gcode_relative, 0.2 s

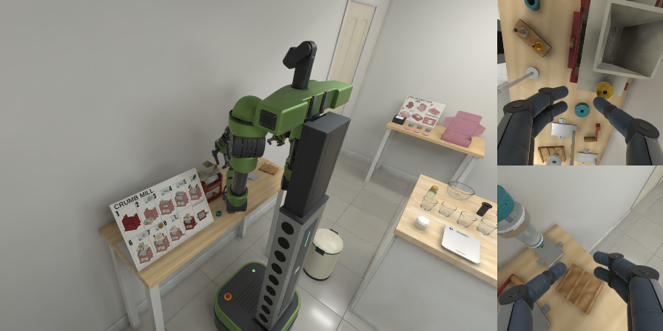R 371 -469 197, 49 -41 -77, -64 -77 -1, 36, tips 0 -27 145, 12 26 146, -12 26 146. L 420 -13 193, 1 -3 -100, 100 8 1, 33, tips 0 26 146, 12 -24 147, -12 -24 147. Base. Camera -428 885 981, 50 -68 -53, -76 -64 11

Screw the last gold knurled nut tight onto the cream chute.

T1 G91 G1 X0.0 Y0.0 Z0.0 A0.0 B0.0 C0.0 S35.8
T2 G91 G1 X3.1 Y1.4 Z-0.5 A0.0 B0.0 C0.3 S33.2
